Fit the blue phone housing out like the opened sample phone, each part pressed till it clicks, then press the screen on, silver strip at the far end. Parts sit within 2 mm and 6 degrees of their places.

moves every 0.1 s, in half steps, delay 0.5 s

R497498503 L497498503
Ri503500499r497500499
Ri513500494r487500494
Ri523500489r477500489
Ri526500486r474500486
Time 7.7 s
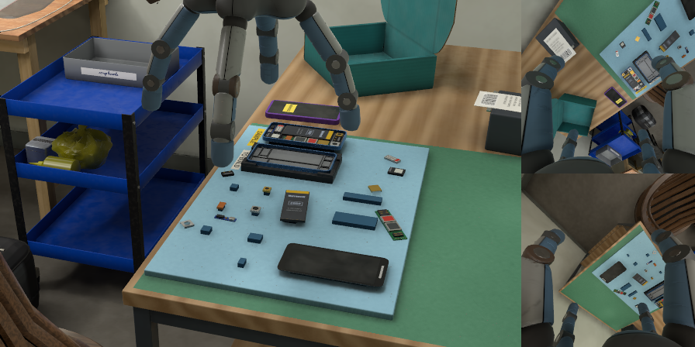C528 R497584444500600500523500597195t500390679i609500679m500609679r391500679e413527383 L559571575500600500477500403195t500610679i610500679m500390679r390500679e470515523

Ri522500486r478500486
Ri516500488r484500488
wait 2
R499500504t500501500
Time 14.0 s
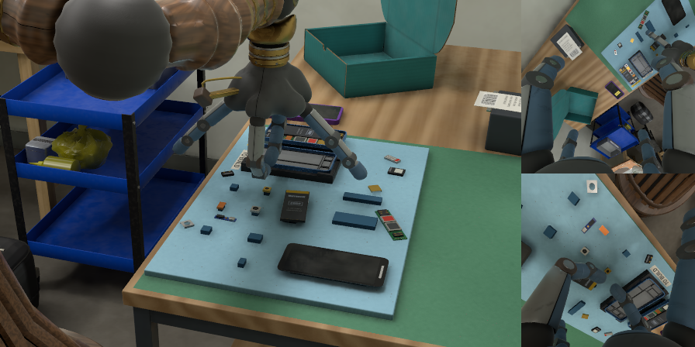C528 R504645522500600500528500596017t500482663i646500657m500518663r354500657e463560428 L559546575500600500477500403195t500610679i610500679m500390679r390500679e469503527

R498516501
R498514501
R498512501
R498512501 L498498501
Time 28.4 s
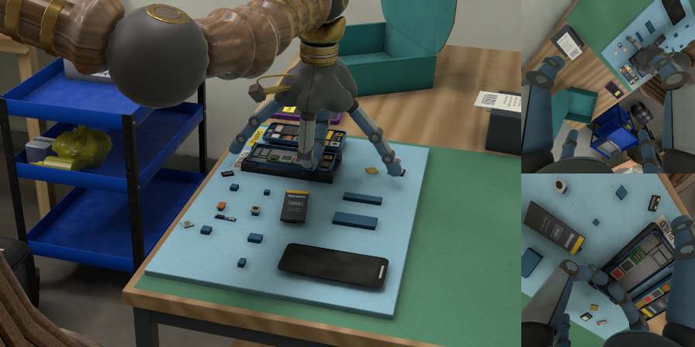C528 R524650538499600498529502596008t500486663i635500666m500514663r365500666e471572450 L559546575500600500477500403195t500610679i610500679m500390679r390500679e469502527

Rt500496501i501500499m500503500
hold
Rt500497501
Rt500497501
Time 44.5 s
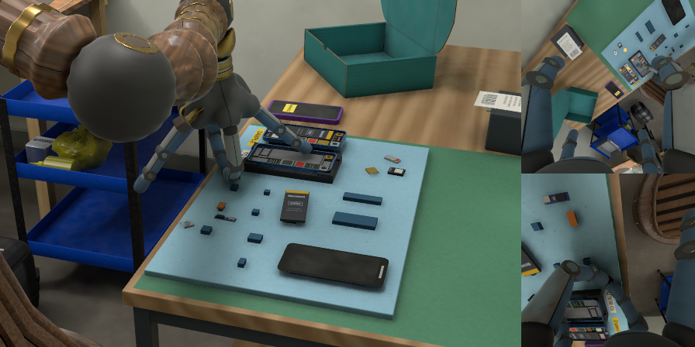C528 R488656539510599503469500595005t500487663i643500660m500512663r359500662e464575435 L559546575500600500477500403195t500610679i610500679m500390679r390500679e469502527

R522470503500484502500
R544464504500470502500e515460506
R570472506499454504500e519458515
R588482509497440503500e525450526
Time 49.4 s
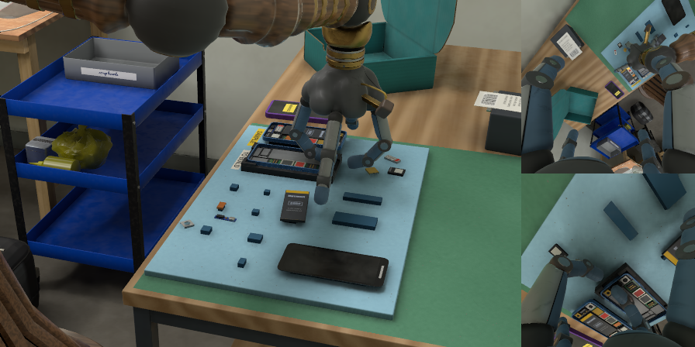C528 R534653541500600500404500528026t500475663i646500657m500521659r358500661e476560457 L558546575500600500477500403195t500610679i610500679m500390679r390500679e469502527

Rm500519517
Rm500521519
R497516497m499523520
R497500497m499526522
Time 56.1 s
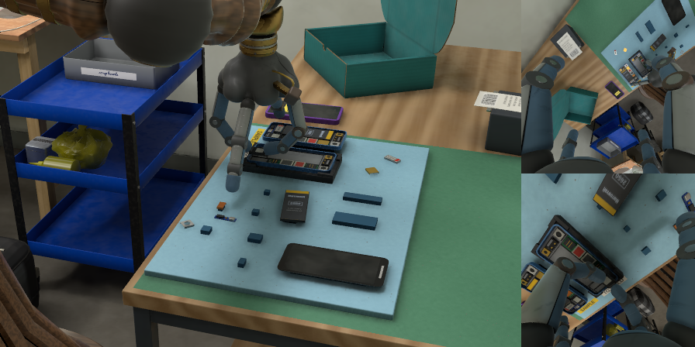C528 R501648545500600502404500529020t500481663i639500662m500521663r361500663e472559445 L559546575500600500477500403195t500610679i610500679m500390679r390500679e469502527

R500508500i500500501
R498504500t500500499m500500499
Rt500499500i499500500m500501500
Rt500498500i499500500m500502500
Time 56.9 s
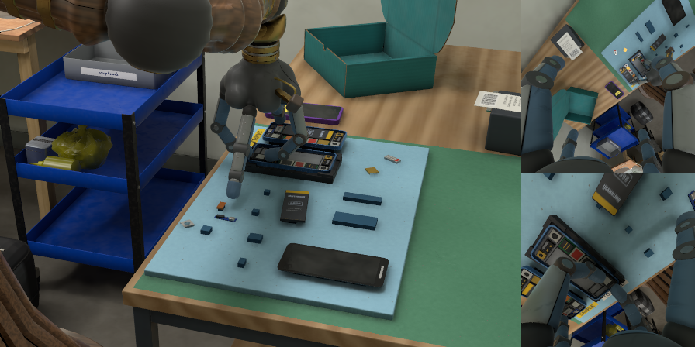C528 R501651545499600502404499529021t500480663i639500663m500521663r361500663e472560446 L559546575500600500477500403195t500610679i610500679m500390679r390500679e469502527

Ri504500497r496500496
Rr497500497
Ri502500498r498500498
Ri501500499r495500496
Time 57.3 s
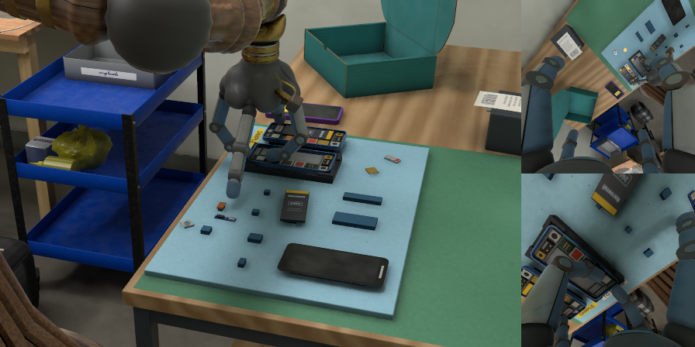C528 R501651545499600502404499529027t500477663i640500662m500524663r359500662e472560446 L559546575500600500477500403195t500610679i610500679m500390679r390500679e469502527

Rr495500496
Rt500497500i501500499m500503500r495500496
R498494501t500496500
R498490501t500497500i501500500m500502500r499500499
R491492504t500493500m500506500
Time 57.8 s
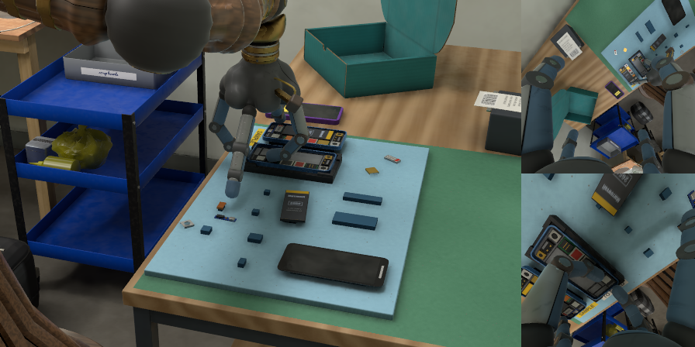C528 R501651545499600502404499529027t500477663i644500659m500524663r359500662e472560446 L559546575500600500477500403195t500610679i610500679m500390679r390500679e469502527

R480498506t500493500m500508500
R469500509498500500500m500507500
R462498512496500499500e505498514
R467498511e505496514
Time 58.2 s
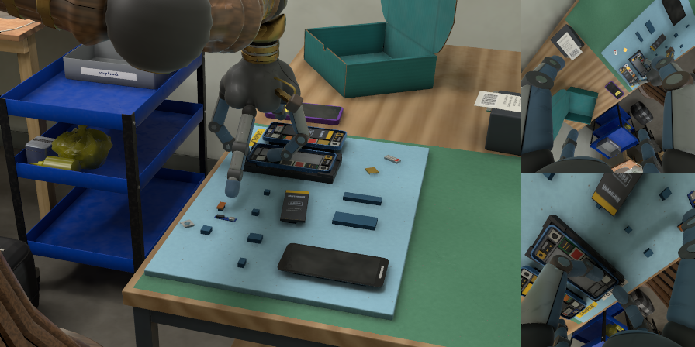C528 R501651545499600502404499529033t500474663i645500658m500526663r354500658e472560446 L559546575500600500477500403195t500610679i610500679m500390679r390500679e469502527

R476500507498500500500
R487506503
R496514501t500498503m500503504
R500520500t500496505m500504506
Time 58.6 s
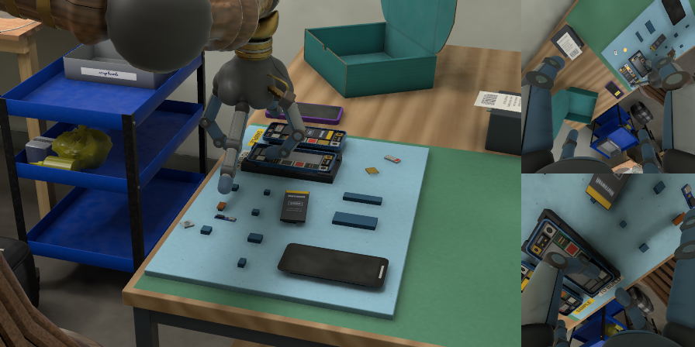C528 R497650546500600502404499529046t500467663i646500657m500532663r354500657e472560446 L559546575500600500477500403195t500610679i610500679m500390679r390500679e469502527

R500524500t500497503m500503503
R500532500t500490509m500503504
R498538500t500489510
R496536499t500489510
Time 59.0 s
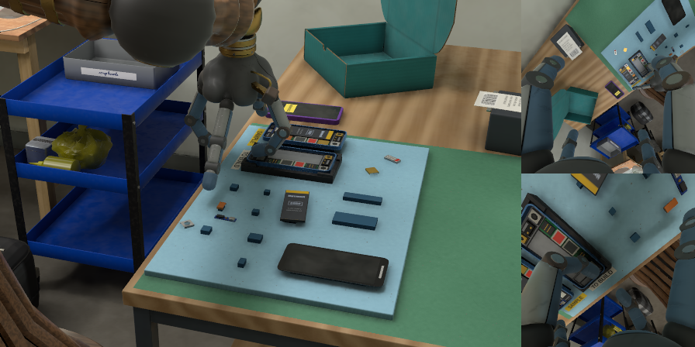C528 R492651548500600500404500529048t500467663i646500657m500534663r354500657e473560448 L559546576500600500477500403195t500610679i610500679m500390679r390500679e469502527

Rt500488510
Rt500488509
Rt500488509
Rt500487509
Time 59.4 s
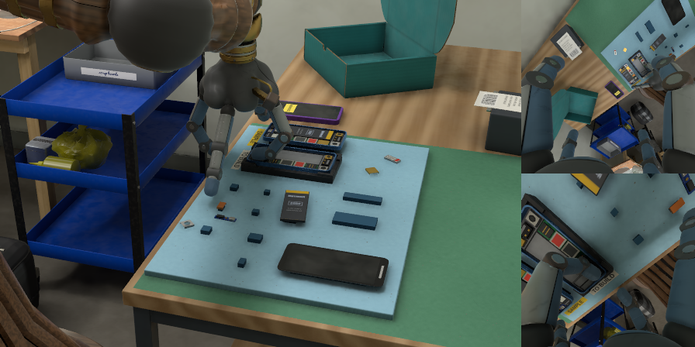C528 R494653548502600500404502529048t500471658i646500658m500538669r354500657e473561448 L558546575500600500477500403195t500610679i610500679m500390679r390500679e469502527

R494522499t500487510
R496500499t500487511
R500478500501502506500t500494511m500497496e501488496
R514464501501514504500t500507505m500491493e502482499
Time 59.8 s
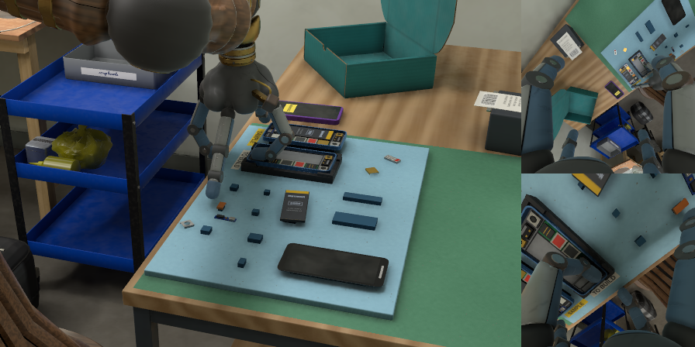C528 R494654548503600500404503529048t500471655i646500658m500539670r354500657e473562448 L558546575500600500477500403195t500610679i610500679m500390679r390500679e470503528

R532464503501530504500t500515500m500489493e504486507
R550476504500548502500t500513498m500489497
R568490506500564502500t500505499m500490499
R585498508500576502500m500488500e507512530
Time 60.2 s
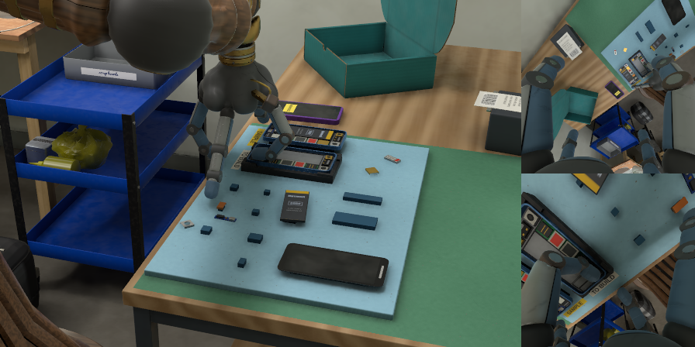C528 R493653548502600499404502529054t500465660i646500658m500539670r354500657e473560448 L559547576500600500477500403195t500610679i610500679m500390679r390500679e470503528

R593498508500584500500m500494500e511510542
R595498508498586500500t500503500m500494499e510512545
R595498506498586500500t500505500m500496499e509508547
R595498506500586498500e510506552
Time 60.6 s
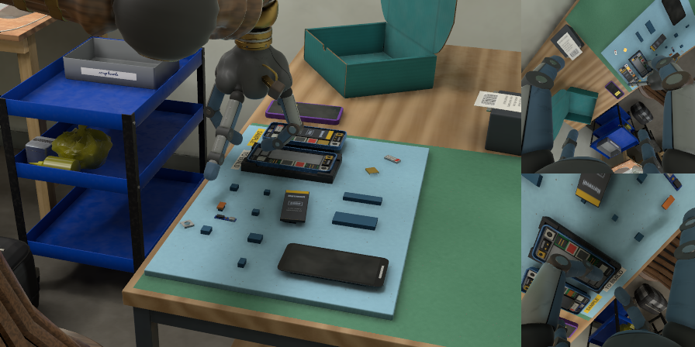C528 R501647548500600499413500550033t500476663i646500658m500528663r354500657e474558450 L559546575500600500477500403195t500610679i610500679m500390679r390500679e469502527

R595498508500586498500t500505500m500498500e508510560
R595500508500586498500t500501499i499500501m500497498r501500501e509508568
R591498507500584498500t500504497i496500503m500492495r504500504e508504572
R579498504499572498500t500501500i500500499m500500501r501500500e505502573
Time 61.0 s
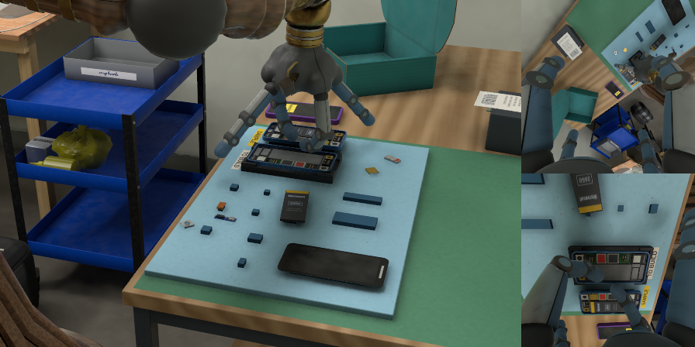C528 R523647550497600499467500594020t500478663i646500658m500518663r354500657e477561461 L559546576500600500477500403195t500610679i610500679m500390679r390500679e469502527

R563498505499558498500i501500499m500502502r500500499e501500566
R543496502501540496500r497500497
R529496501501526496500t500500501r497500497
R515498499499514496500r497500497
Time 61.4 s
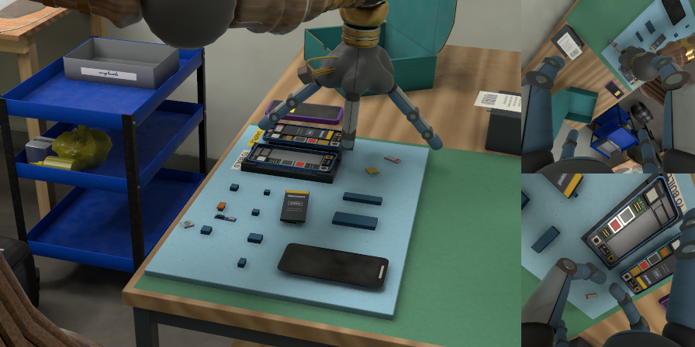C528 R542647551496600501526500597013t500483662i646500658m500515662r354500657e478562471 L559546576500600500477500403195t500610679i610500679m500390679r390500679e469502527

R506498499499506498500r497500497
R502496500500502498500r497500497
Rr494500495
hold
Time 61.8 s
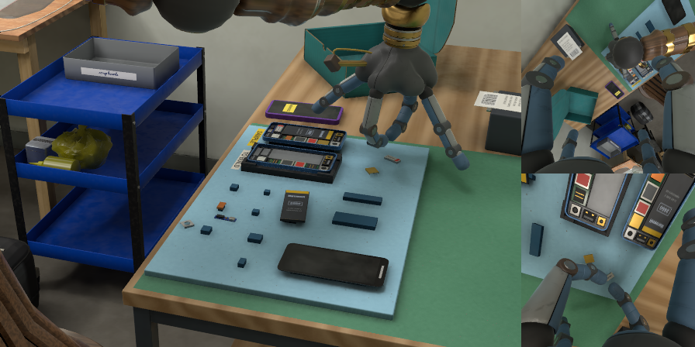C528 R557647552496600502566501575011t500484662i646500657m500515662r359500662e479562484 L559546576500600500477500403195t500610679i610500679m500390679r390500679e469502527

Rr496500497
Rr497500497
hold
R496502499
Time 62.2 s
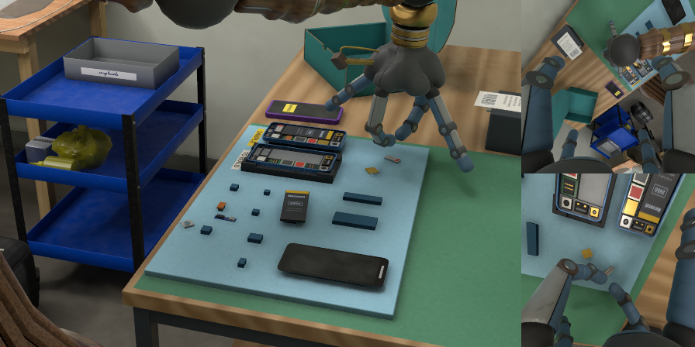C528 R560647552497600503572500570011t500484663i646500657m500515663r360500663e479562487 L559546576500600500477500403195t500610679i610500679m500390679r390500679e469502527

R496514501
R495526503499500498500
R496532501
R496530501
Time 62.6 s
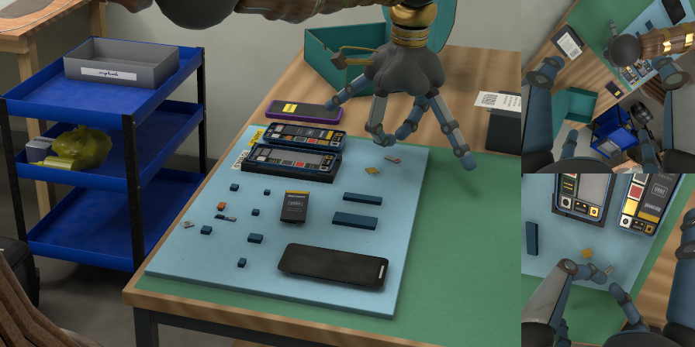C528 R560647552498600503571500570011t500484663i646500657m500515663r356500659e479562487 L559546576500600500477500403195t500610679i610500679m500390679r390500679e469502527

R496522499
R496512499t500503500m500497500
Rt500505500m500495500
R496500499t500505500
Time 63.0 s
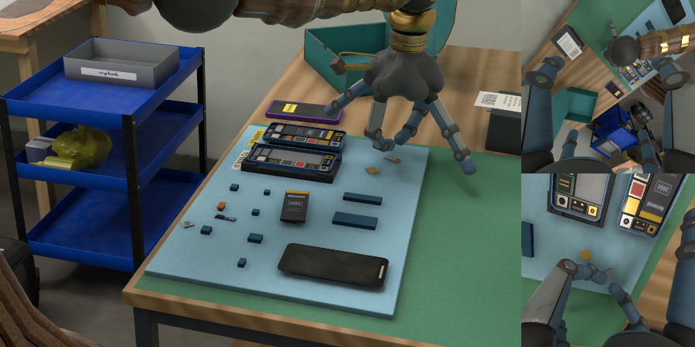C528 R560651553498600502571500570011t500484663i646500657m500515663r354500658e479564488 L559546576500600500477500403195t500610679i610500679m500390679r390500679e469502527

Rt500505500m500495500
Rt500501499i498500501m500498498r501500501
Ri497500503r503500503
Ri496500503r504500503
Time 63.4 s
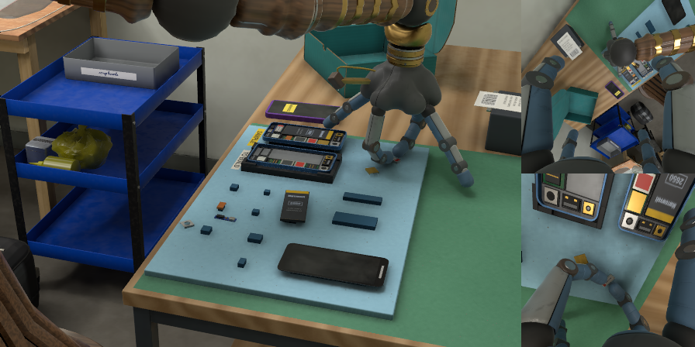C528 R560656553499600502571500570009t500486663i646500657m500514663r354500658e478566489 L559546576500600500477500403195t500610679i610500679m500390679r390500679e469502527

Ri496500503r504500503
hold
hold
R496492499i500500501m500499499r501500501
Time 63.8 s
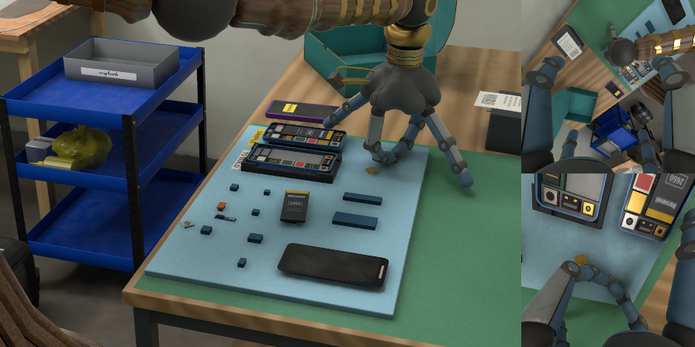C528 R560655553499600502571500570005t500488664i646500658m500513664r354500658e478566489 L559546576500600500477500403195t500610679i610500679m500390679r390500679e469502527

R494484499
R486470499500488500500
R471462499500472500500i501500499e506480477
R453466499500452500500e503482460
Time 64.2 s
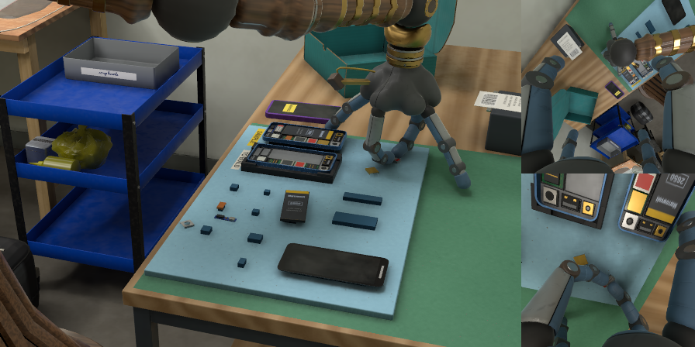C528 R560656553499600502571500570005t500488663i640500662m500513663r359500661e478566489 L559546576500600500477500403195t500610679i610500679m500390679r390500679e469502527

R438476500500436500500e501492453
R426486499500424500500e499496451
R420490500500416502500e497498454
R418494501500414502500e495500460
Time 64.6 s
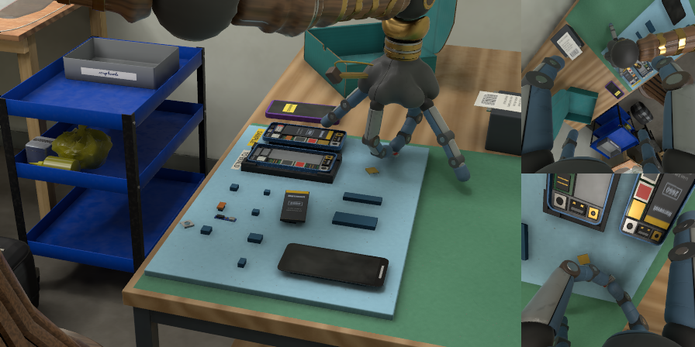C528 R557650553499600501564500577005t500488663i640500663m500513663r360500662e479564484 L559546576500600500477500403195t500610679i610500679m500390679r390500679e469502527

R415498502500412502500e494502464
R415500502500412502500e495500468
R418502501500412502500e495500470
R418504501499412504500e495500476
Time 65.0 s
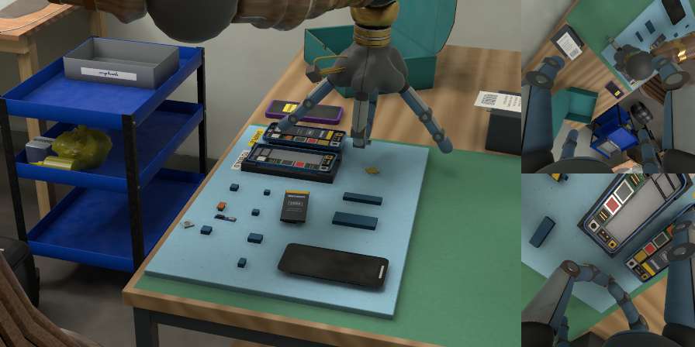C528 R542647553499600500512500599005t500488663i640500663m500513663r360500662e478561471 L559546576500600500477500403195t500610679i610500679m500390679r390500679e469502527

R419506503499416504500e495498478
R430506502500428502500e496498483
R442502501500440502500e497498487
R457502500500456502500
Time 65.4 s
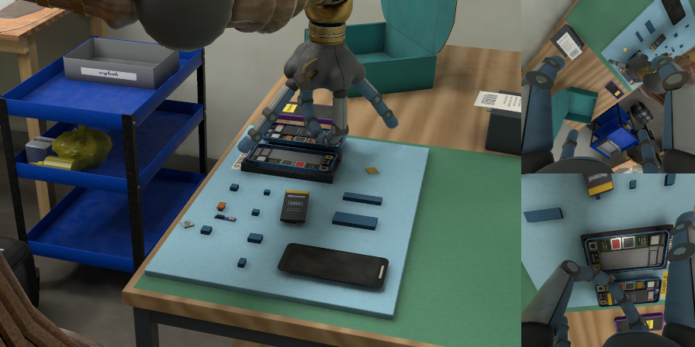C528 R523647553499600499447500585005t500488663i640500663m500513663r360500662e477560462 L559546576500600500477500403195t500610679i610500679m500390679r390500679e469502527

R471502499500472502500
R484500500500486502500
R492500500500494500500
R496500501
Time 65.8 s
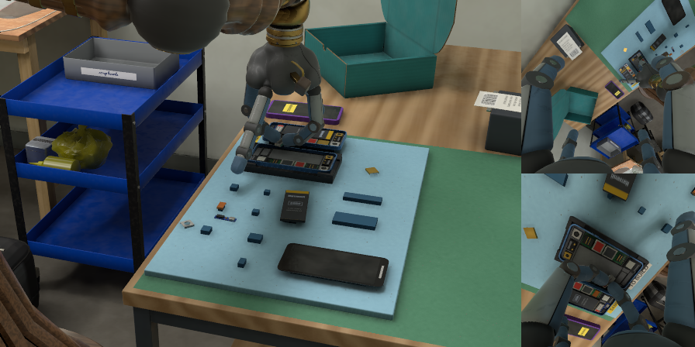C528 R508648554499600498410500543005t500488663i640500663m500513663r360500662e476559458 L559546576500600500477500403195t500610679i610500679m500390679r390500679e469502527

hold
hold
hold
hold
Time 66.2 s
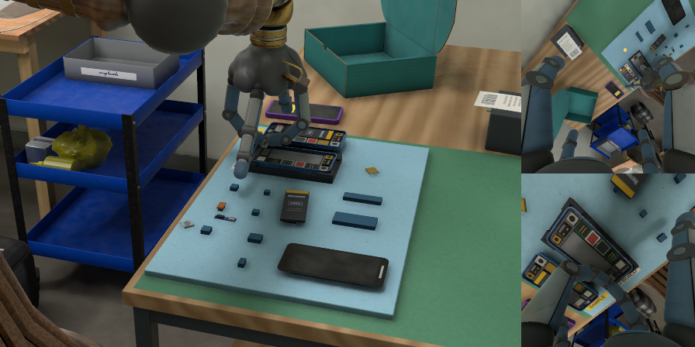C528 R504649554499600498404500529005t500488663i640500663m500513663r360500662e476559457 L559546576500600500477500403195t500610679i610500679m500390679r390500679e469502527

R499504498
R499510498499500498500
R499512498
R498508500i502500498m500499500
Ri501500499m500499500
Rt500499500i501500500m500501500
Rt500498500m500502500
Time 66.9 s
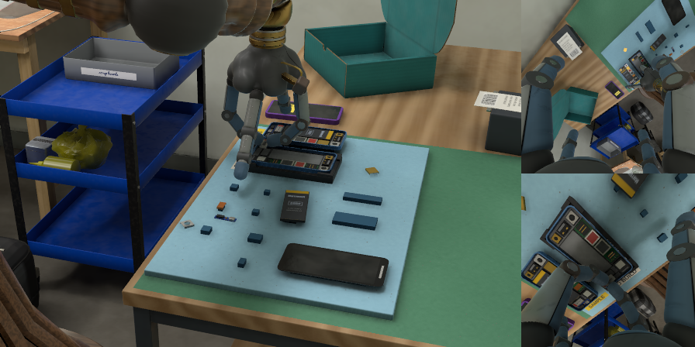C528 R504650553499600498404500529005t500488663i640500663m500513663r360500662e476560457 L559546576500600500477500403195t500610679i610500679m500390679r390500679e469502527

Rt500497500m500503500
Rt500497500i504500497m500503500r497500498
Ri504500496r496500497
hold
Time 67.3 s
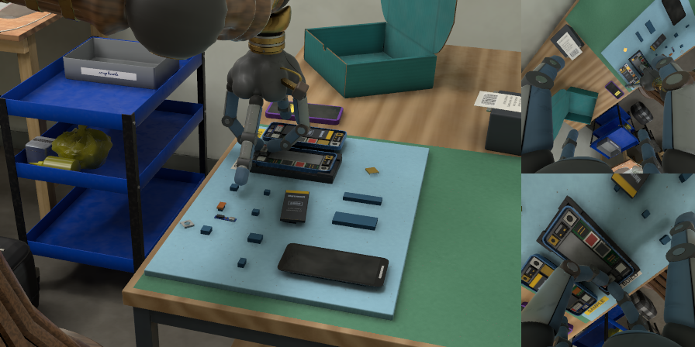C528 R504651553500600497404501529005t500488663i638500664m500513663r360500662e476561457 L559546576500600500477500403195t500610679i610500679m500390679r390500679e469502527

hold
R498500500i501500499r499500499
Ri499500501
hold
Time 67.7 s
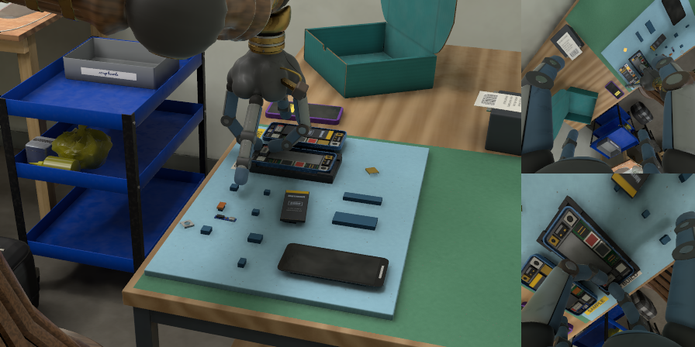C528 R504651553500600497404501529011t500485663i642500661m500515663r358500661e476561457 L559546576500600500477500403195t500610679i610500679m500390679r390500679e469502527

Ri499500501r498500498
Rt500497500i501500500m500504500
R498494501t500496500i503500498m500505501r497500497
R498490501t500498500r496500496
R489490504t500496500i501500499m500505500
R478496505502500500500m500503500r495500496
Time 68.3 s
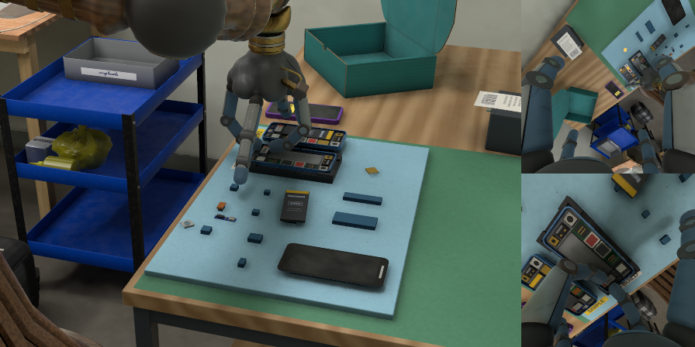C528 R504651553500600497404501529012t500484663i642500660m500516662r357500661e476561457 L559546576500600500477500403195t500610679i610500679m500390679r390500679e469502527

R476498507504500501500e497504493
R478500507504500501500i502500498e497504493
R485506505i503500497r499500499e499506498
R493512503t500497500m500503500
R500518500t500496500m500504500
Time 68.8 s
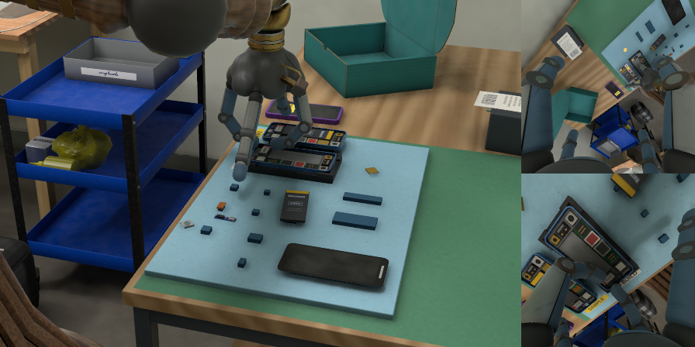C528 R503650554500600498404501529022t500480663i645500659m500521663r357500661e476561457 L559546576500600500477500403195t500610679i610500679m500390679r390500679e469502527

R502524499t500497500i504500496m500502500
R500530498t500493503m500504500
R500532500t500490506
R496528499t500488509m500502500
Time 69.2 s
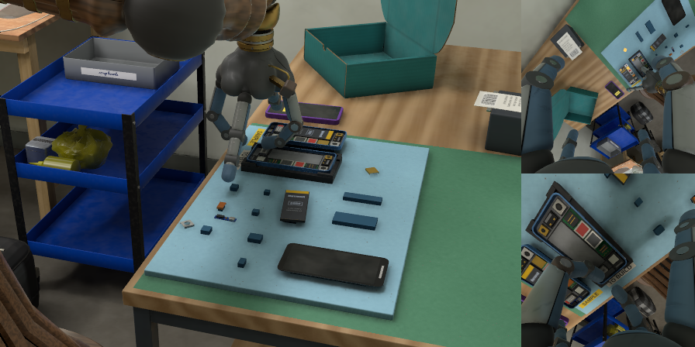C528 R499651555500600500404500529025t500478663i643500660m500522663r353500657e475561456 L559546575500600500477500403195t500610679i610500679m500390679r390500679e469502527

R496524501t500486512
Rt500485514
Rt500483516
R496520499t500481517
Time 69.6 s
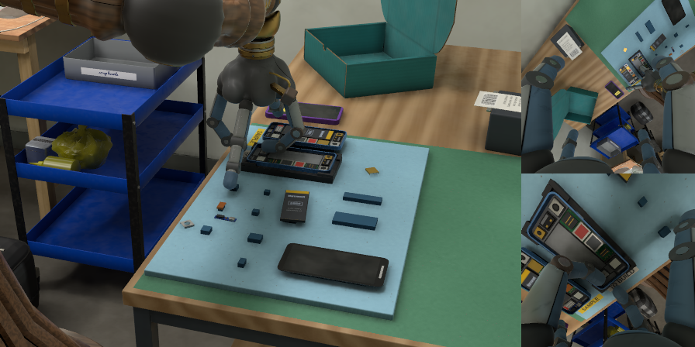C528 R500654555501600500404501529026t500480654i643500660m500526663r354500657e475563456 L558546575500600500477500403195t500610679i610500679m500390679r390500679e469502527

R496506499t500480519
R497490495t500485515i503500497m500498500
R498480481501502504500t500496508e496490481
R495474462501504502500t500499501i502500498m500496499r501500501e492482463
